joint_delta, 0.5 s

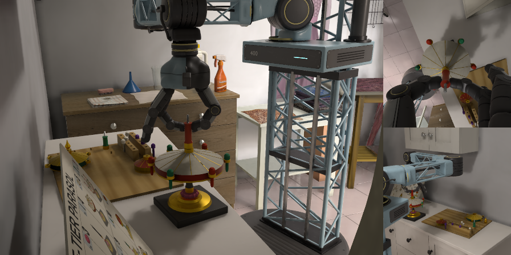R joints 30 89 91 102 -89 91 111, 694 216 1010, 0 1 -100, 79 -62 0, 11, tips 0 -22 158, 30 94 176, 0 13 159, -30 94 176. Torso joints 633. Base. Camera 1205 898 1283, -58 -76 -30, -79 61 -2

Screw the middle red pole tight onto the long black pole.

R499495494498504493963489t500507497i500500501m500495498r500500500 T501 B500500500
